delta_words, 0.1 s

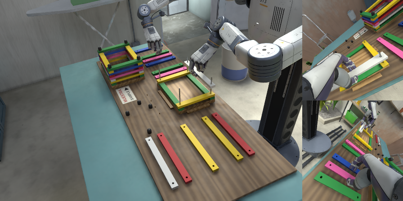R -39 691 1306, 0 100 0, 38 0 -93, 29, tips 15 25 124, 23 69 125, 6 69 125, -10 41 66, -21 39 60. L 152 646 982, -1 100 3, 92 0 38, 19, tips 15 -31 124, 23 -64 125, 7 -65 125, -10 -42 56, -22 -42 51. Base. Camera 756, -6 63 78, 99 10 0

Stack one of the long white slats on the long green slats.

R right 0 open 1t500500500i500500500m500500500r500500500l500500500 L down 33 tipaway 0 close 15t502485495i499510497m499506498r500499500l500500500 B500500500
